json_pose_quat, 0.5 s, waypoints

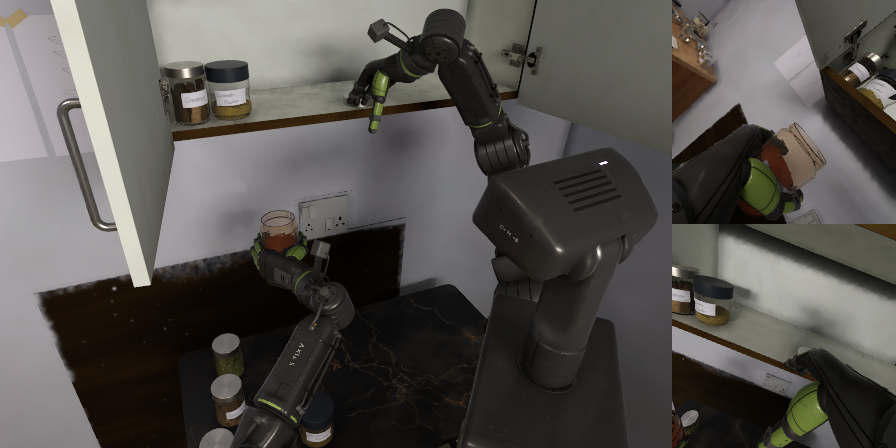R 412 -365 730, 38 8 -92, 65 -73 20, 96, tips 15 -13 123, 20 104 125, 4 106 125, -13 107 122, -28 104 102. L 525 -215 498, 41 -91 0, -91 -41 0, 51, tips 17 -13 123, 20 -80 124, 3 -77 125, -12 -80 122, -29 -96 106. Camera 102 461 1000, 35 -78 -51, -91 -41 0
{"right": {"position": [0.412, -0.365, 0.730], "rotation": [0.035, 0.911, 0.363, 0.192], "gripper": 0.096, "thumb": [0.015, -0.013, 0.123], "index": [0.020, 0.104, 0.125], "middle": [0.004, 0.106, 0.125], "ring": [-0.013, 0.107, 0.122], "little": [-0.028, 0.104, 0.102]}, "left": {"position": [0.525, -0.215, 0.498], "rotation": [0.386, 0.591, -0.384, 0.594], "gripper": 0.051, "thumb": [0.017, -0.013, 0.123], "index": [0.020, -0.080, 0.124], "middle": [0.003, -0.077, 0.125], "ring": [-0.012, -0.080, 0.122], "little": [-0.029, -0.096, 0.106]}}

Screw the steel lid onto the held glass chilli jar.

{"right": {"position": [0.419, -0.439, 0.753], "rotation": [0.072, 0.920, 0.384, 0.037], "index": [0.021, 0.105, 0.125]}, "left": {"position": [0.492, -0.191, 0.380], "rotation": [0.383, 0.596, -0.375, 0.598], "gripper": 0.036, "thumb": [0.020, -0.056, 0.110], "index": [0.020, -0.056, 0.120], "middle": [0.004, -0.063, 0.122], "ring": [-0.012, -0.075, 0.121], "little": [-0.028, -0.094, 0.107]}}
